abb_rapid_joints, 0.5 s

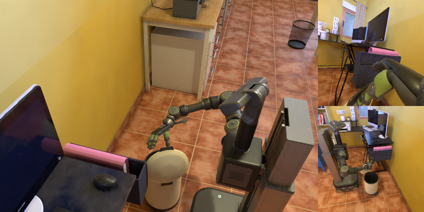R joints 63 83 102 107 -20 -47 -54, 429 -100 625, -19 70 -69, 68 60 42, 83, tips 16 -3 113, 25 100 110, 7 102 114, -11 102 110, -29 98 91. Torso joints 426. Camera 165 801 1730, 22 -72 -66, -96 -29 0
MoveAbsJ [62.8,82.6,101.6,107.4,-19.6,-47.3,-54.4], vmax, fine, tool0;
g_MoveTo 83.5;
Set_thumb [16.4,-3.1,113.4];
Set_index [25.1,100.2,109.7];
Set_middle [6.5,102.2,114.3];
Set_ring [-11.4,101.9,110.0];
Set_little [-29.3,97.5,90.9];
Set_torso [426.2];

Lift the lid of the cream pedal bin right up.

MoveAbsJ [57.6,79.5,108.2,114.7,-26.1,-45.0,-54.0], vmax, fine, tool0;
Set_thumb [17.3,-2.2,113.4];
Set_torso [427.8];
